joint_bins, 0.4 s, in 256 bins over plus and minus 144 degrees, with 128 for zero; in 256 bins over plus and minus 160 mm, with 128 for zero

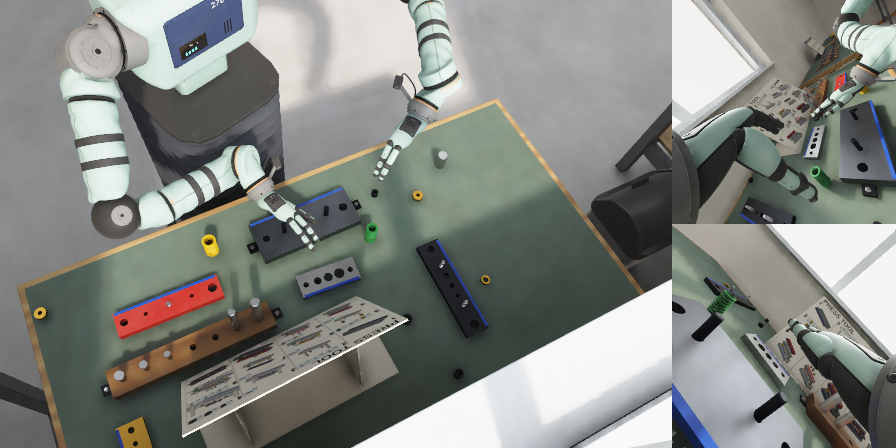R joints 51 40 -83 116 19 -105 132, 458 -90 57, 47 -1 -88, 88 -2 47, 23, tips 47 87 62, 23 120 81, 4 126 89. L joints 60 58 -53 90 135 -56 -28, 515 123 208, -1 -37 -93, -34 88 -35, 81, tips 13 10 103, 18 -89 104, 3 -90 105. Torso joints 326. Base. Camera 896 -439 1229, -30 33 -89, 68 73 4

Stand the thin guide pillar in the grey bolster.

130 130 133 134 135 123 126 74 128 128 128 128 128 128 128 128 128 128 128 128 128 128 128 128 255 128 128 128 128 128 128 128 128 128 128 128 128 128
